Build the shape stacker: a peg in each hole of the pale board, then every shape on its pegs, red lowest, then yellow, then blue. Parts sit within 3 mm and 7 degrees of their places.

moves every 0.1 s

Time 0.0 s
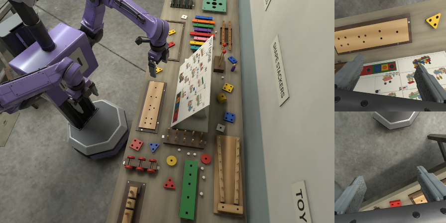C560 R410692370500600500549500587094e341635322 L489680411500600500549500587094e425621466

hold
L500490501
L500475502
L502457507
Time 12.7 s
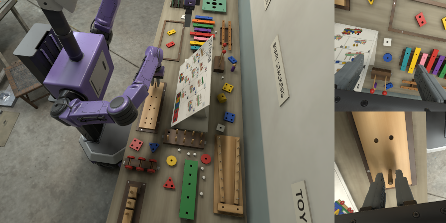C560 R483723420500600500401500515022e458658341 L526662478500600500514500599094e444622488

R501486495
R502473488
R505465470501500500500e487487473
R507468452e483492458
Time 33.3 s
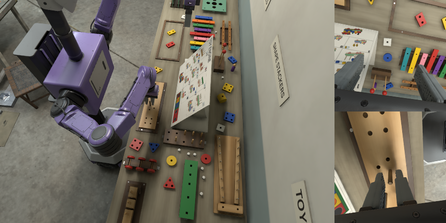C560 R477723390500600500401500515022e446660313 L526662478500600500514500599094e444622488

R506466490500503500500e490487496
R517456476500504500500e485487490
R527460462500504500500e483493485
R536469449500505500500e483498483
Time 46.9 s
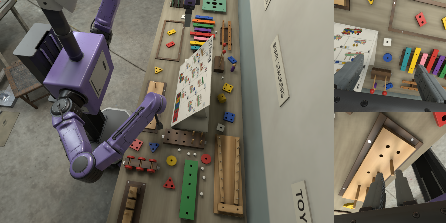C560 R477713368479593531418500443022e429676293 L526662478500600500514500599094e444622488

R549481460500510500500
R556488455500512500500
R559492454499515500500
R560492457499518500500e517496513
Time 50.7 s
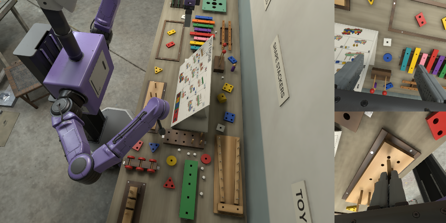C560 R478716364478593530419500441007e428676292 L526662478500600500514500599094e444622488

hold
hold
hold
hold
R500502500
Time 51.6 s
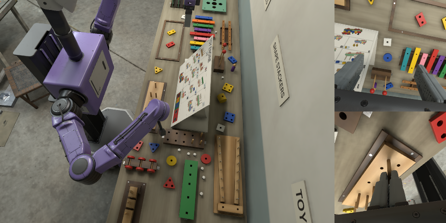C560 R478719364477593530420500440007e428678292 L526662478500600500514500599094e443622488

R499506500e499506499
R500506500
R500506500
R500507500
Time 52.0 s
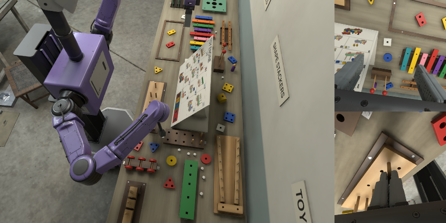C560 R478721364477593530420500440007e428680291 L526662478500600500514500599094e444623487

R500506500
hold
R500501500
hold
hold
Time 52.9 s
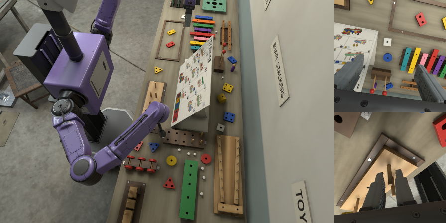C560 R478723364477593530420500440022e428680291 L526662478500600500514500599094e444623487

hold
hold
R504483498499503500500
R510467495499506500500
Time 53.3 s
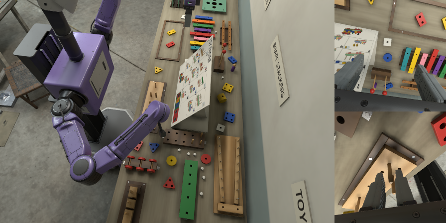C560 R479720363478593530419500442022e428679291 L526662478500600500514500599094e444623487

R526457486499512499500
R541459478498516498500e509483508
R554465470497519498500e515485512
R559473467496521498500e519487515
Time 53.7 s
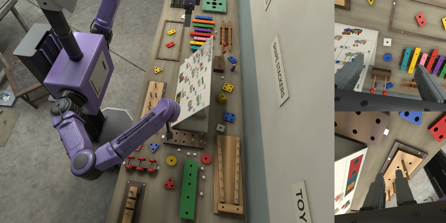C560 R491706356485594531410500456022e431673294 L526662478500600500514500599094e444622488

R562480466495524498500e521487518
R563484467495527498500e524488522
R565491470494529499500e528489528
R566501474494530499500e532494533
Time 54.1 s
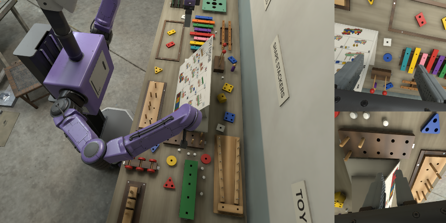C560 R514700344496596529401499488022e440668302 L526662478500600500514500599094e444622488

R565515479494530499500e533500536
R559529482495530499500e530508534
R545542487495528499500e522513524
R530550490496524499500e513518511
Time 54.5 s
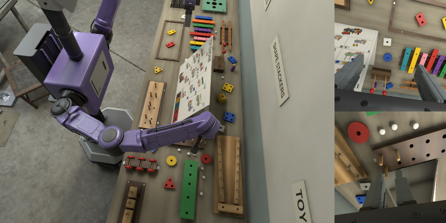C560 R537710337506597522404499529022e451669315 L526663478500600500514500599094e443622488

R516547495497517499500
R507538497498511499500
R502522499
R500510499
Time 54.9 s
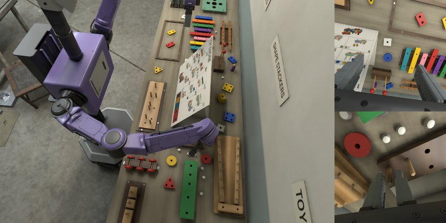C560 R540723336509598518409500541022e452674315 L526662478500600500514500599094e444622488

R500502500500500500500
hold
hold
R500500501500500500478
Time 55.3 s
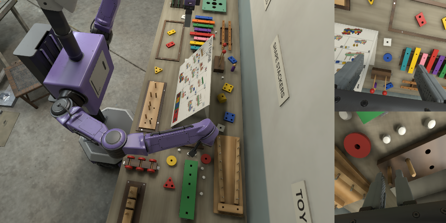C560 R540723336509598518409500541022e452675315 L526662478500600500514500599094e444622488

hold
hold
hold
hold
hold
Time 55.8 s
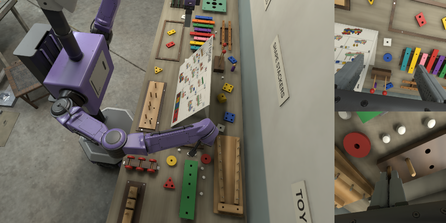C560 R540723336509598518409500541007e452675315 L526662478500600500514500599094e444622488

R499481500
R497461501
R490442504
R480439508500501500500e490475494
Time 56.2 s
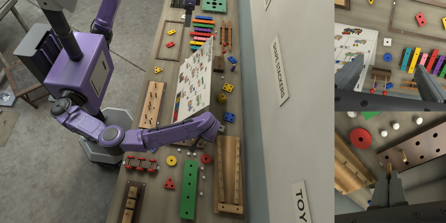C560 R538708337509598518409501541007e452669316 L526662478500600500514500599094e444622488

R464447514500502500500
R450463520500504500500
R438482525500505501500
R433495529501506501500e460495464
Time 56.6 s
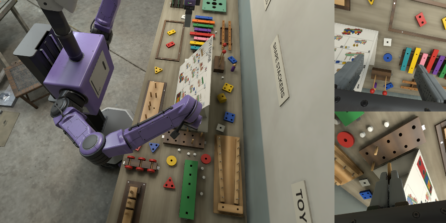C560 R523696343511598517411502545007e440661305 L526662478500600500514500599094e444622488

R434504536501507502500e465499471
R438508542501509502500e473499480
R446511551500509502500
R454514558500508501500
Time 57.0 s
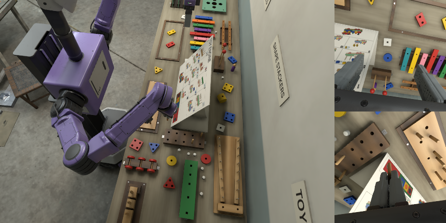C560 R500698358512598517416501554007e430660297 L526662478500600500514500599094e444622488

R460519562500506501500
R463523561501505501500e513493513
R468531553501504501500
R475536543501503500500
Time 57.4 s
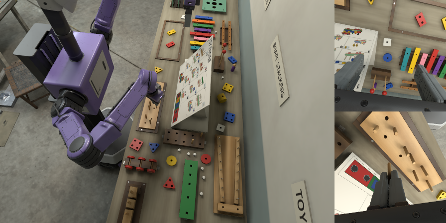C560 R485708382513598515421501561007e433657301 L526662478500600500514500599094e444622488

R484535527501502500500
R492529514
R497518505
hold
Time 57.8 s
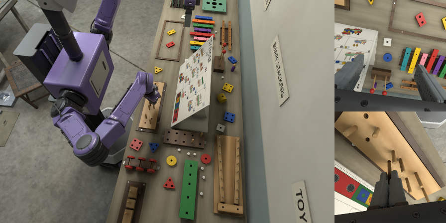C560 R482717387513598516421501562007e437658304 L526662478500600500514500599094e444622488

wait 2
R500500500
R500502499
R500504499
R500506499e502506499
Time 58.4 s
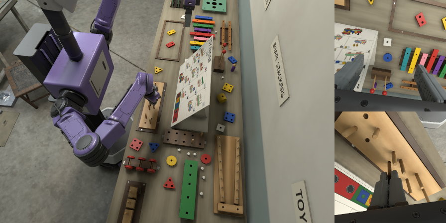C560 R482718387513598516421501562007e437659303 L526662478500600500514500599094e444622488

R500506500
R500506500
R500507500
R499508500
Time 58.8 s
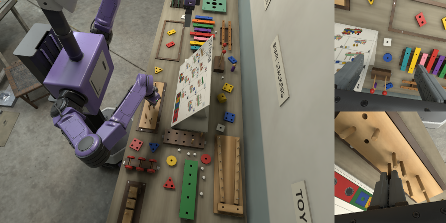C560 R482720387513598516421501562007e437660303 L526662478500600500514500599094e444622488

R499507500
R500506500
R500505500
hold
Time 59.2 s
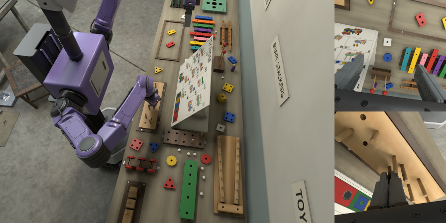C560 R482723387513598516421500562007e438661303 L526662478500600500514500599094e444622488

R500501500
hold
hold
R500500500500501500510
R500500500500501500509
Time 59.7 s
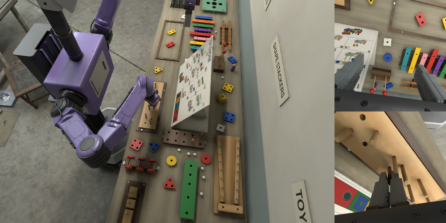C560 R482723387513598516421500562017e438661303 L526662478500600500514500599094e444622488

R500500500500500500500
hold
hold
hold
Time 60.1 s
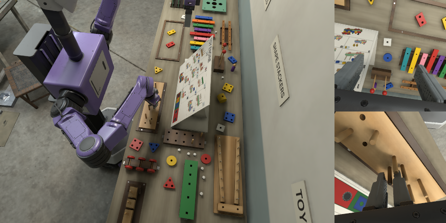C560 R482723387513598516421500562016e438661303 L526662478500600500514500599094e444622488

R502485496500498500500
R505470491500495500500
R514459477499493500500e488494493
R522460464499493501500e487499490
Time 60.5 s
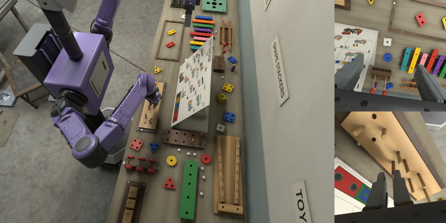C560 R484714383512598516418501558016e435659302 L526662478500600500514500599094e444622488

R530465452498495502500e488502490
R535471447498496502500
R538477446498497501500
R540481446498497501500
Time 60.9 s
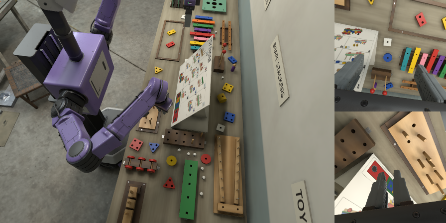C560 R497702365509598515415500553016e432660299 L526662478500600500514500599094e444622488

R544487447497497501500
R548493449496498502500e518503512
R552501455494498503500e526504520
R553508462493498503500e535504529
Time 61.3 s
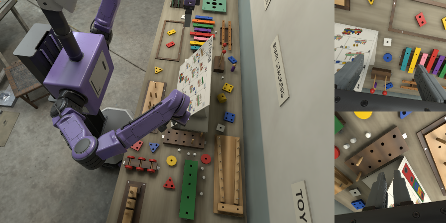C560 R514699346506599512413499550016e437660303 L526662478500600500514500599094e443622488

R547520472491497504500e534507532
R538532481491496503500e532513529
R525544490493495502500e523519518
R515550494495495501500e513523507
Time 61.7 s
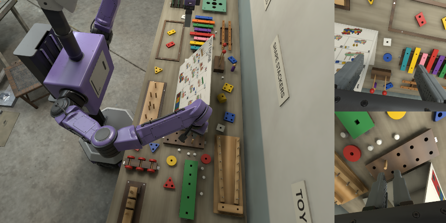C560 R528709338500600502411499545016e448665313 L526663478500600500514500599094e443622488

R507545497497496500500e505521499
R503535499499497499500
R501520501
hold
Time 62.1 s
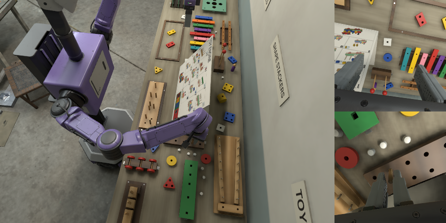C560 R530723337500600500409500541016e450671312 L526662478500600500514500599094e444622488

R499502501499500500500
hold
hold
R500499500500500500484
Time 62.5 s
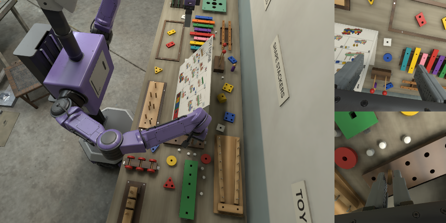C560 R530723337500600500409500541016e450671312 L526662478500600500514500599094e444622488

hold
hold
R500500500
hold
hold
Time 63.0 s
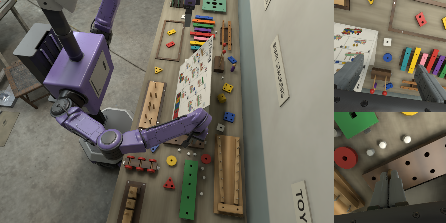C560 R530723337500600500409500541007e450671313 L526662478500600500514500599094e444622488

R499481500500499500500
R496463501500497500500
R485451506500494500500
R471456513500491500500e484481488
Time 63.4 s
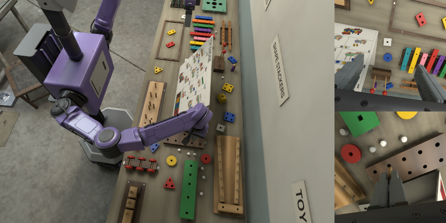C560 R528712338500600500408500538007e448666313 L526662478500600500514500599094e444622488

R455469521500490500500e476485478
R443483528500490501500e471490473
R437497536500491501500e472493475
R437505542501492501500e477496481
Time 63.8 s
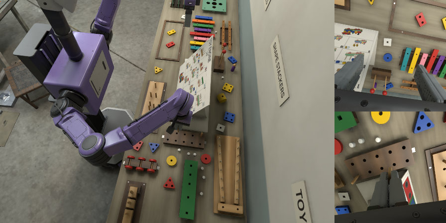C560 R510704347502600499404502526007e438661304 L526662478500600500514500599094e444622488

R439511545501493501500e483497487
R441514545501493502500e488497492
R445518541500494502500e494499496
R453522536500495501500e498502498
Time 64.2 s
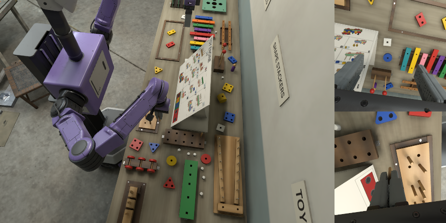C560 R488709363501600500402501518007e433660300 L526662478500600500514500599094e444622488

R468523525e501505498
R482522514501498501500
R492515506
hold
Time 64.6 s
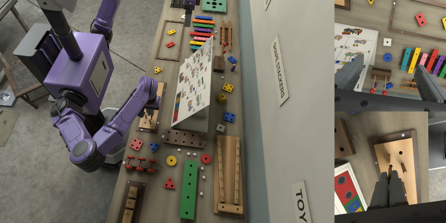C560 R479716370500600500401500515007e434662299 L526662478500600500514500599094e444622488

hold
hold
R500500500
R500502499
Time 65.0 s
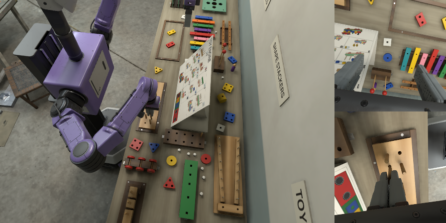C560 R479717370500600500401500515007e434662299 L526662478500600500514500599094e444622488

R500505499
R500506500
R500507500
R500507500
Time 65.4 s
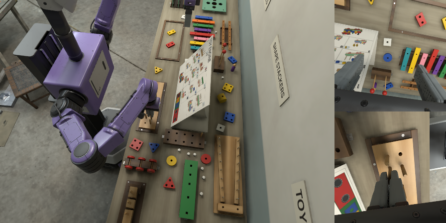C560 R479719370500600500401500514007e434663299 L526662478500600500514500599094e444622488

R500507500
R500507500
R500506500
R500506500
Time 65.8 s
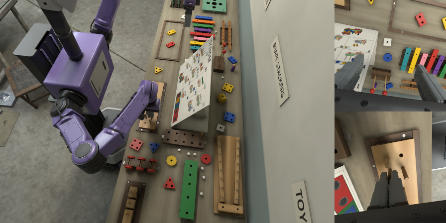C560 R479721370500600500401500514007e434664299 L526662478500600500514500599094e444622488

R500506500
R500505500
hold
hold
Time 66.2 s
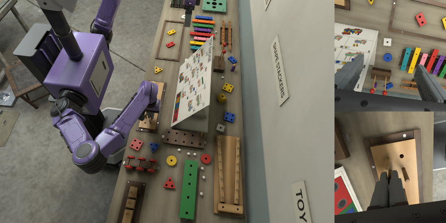C560 R479723370500600500401500515007e435665299 L526662478500600500514500599094e444622488

R499500500500500500515
hold
R500500500
hold
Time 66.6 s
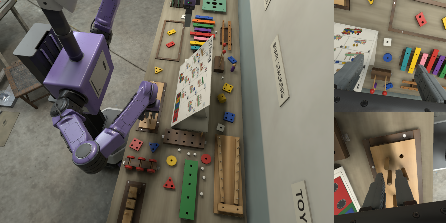C560 R479723370500600500401500515022e434665299 L526662478500600500514500599094e444622488

hold
hold
R502485499503500499500
R506470496506500499500e489497493
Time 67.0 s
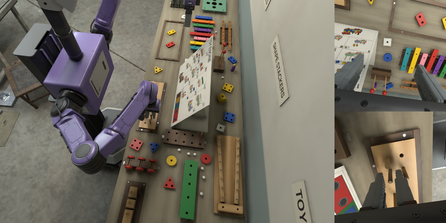C560 R480720370501600502401500515022e434664299 L526662478500600500514500599094e444622488

R517460486509500498500e486499491
R528463475510500499500e487504490
R540471465510500499500
R547480460509501499500
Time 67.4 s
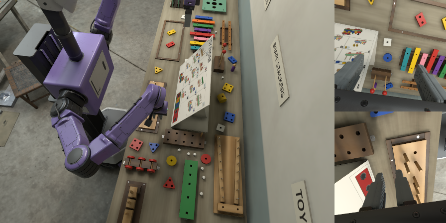C560 R488708362502599513401500515022e429665295 L526662478500600500514500599094e444622488

R552487459508501499500
R555490460508500498500e512508505
R558492465509500498500e520509511
R560494470510500498500e527508518
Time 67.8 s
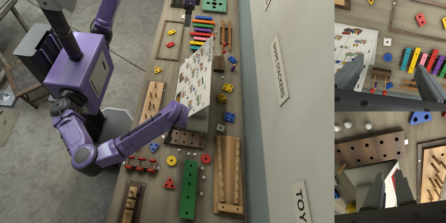C560 R508704347503597525401499515022e433667297 L526662478500600500514500599094e443622488

R564496480510501498500e534506528
R565500491509501497500e542507538
R559511503506501498500
R550523510
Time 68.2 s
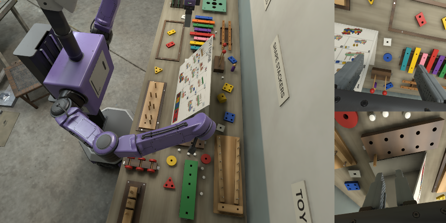C560 R534705343505593537401499515022e448670310 L526662478500600500514500599094e443622488

R535537512501501499500
R522544510
R510542505
R504533502
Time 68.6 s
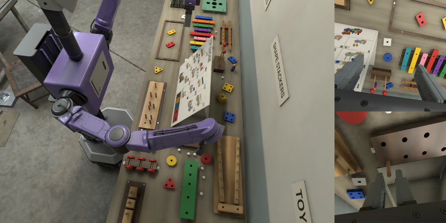C560 R541719346505593537401499516022e455676319 L526662478500600500514500599094e443622488

R501519501
hold
R500502501
hold
hold
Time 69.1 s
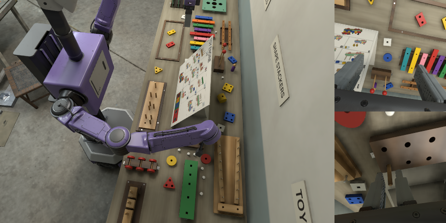C560 R542723346506593537401500516022e455678319 L526662478500600500514500599094e444622488

R500500500500500500478
hold
hold
hold
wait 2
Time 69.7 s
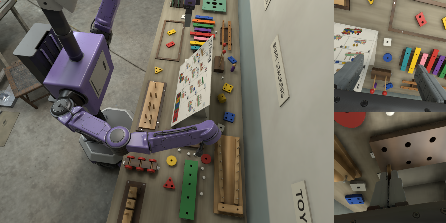C560 R542723346506593537401500516007e455678319 L526662478500600500514500599094e444622488

R499483500500497500500
R497465500500494500500
R491448499500486499500
R481445498500480500500e500481509
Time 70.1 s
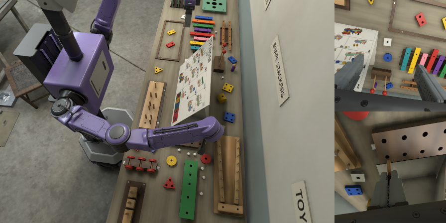C560 R540712346503593537400500508007e455673321 L526662478500600500514500599094e444622488

R466451496500475500500e492484491
R453464493500474501500e480489472
R441481490500475501500e469496455
R433494490500477501500e460502449
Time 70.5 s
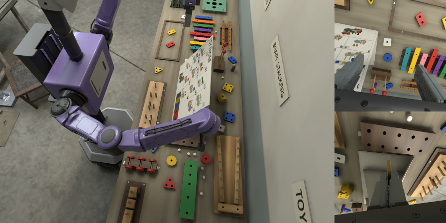C560 R525698344492593536403501477007e449668313 L526662478500600500514500599094e444622488

R429505492500477501500e457508451
R430510495500476501500e459510459
R432513502500473502500e465510469
R435512510500471502500
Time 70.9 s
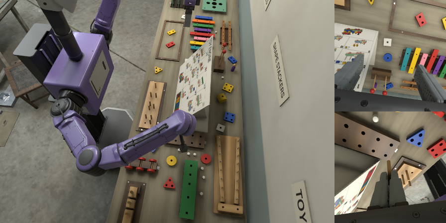C560 R500700342482593532414501449007e434672296 L526662478500600500514500599094e444622488

R440509524500472502500
R445506535500474501500
R452508544500476501500
R459513547500477501500e509507504
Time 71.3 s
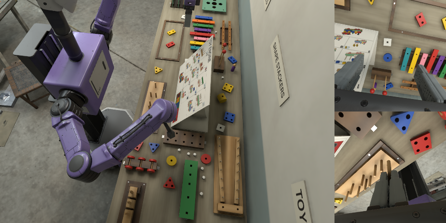C560 R479703353472593523436500423007e429672293 L526662478500600500514500599094e444622488

R470524539501479501500e514511507
R480532527501481501500e513516506
R490533514501486501500e510518504
R495527506500491500500
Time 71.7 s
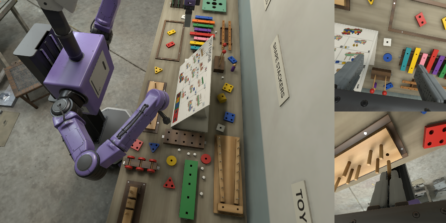C560 R471713364466593516457500410007e433677295 L526662478500600500514500599094e444622488

R498515501500495500500
R499507500
hold
hold
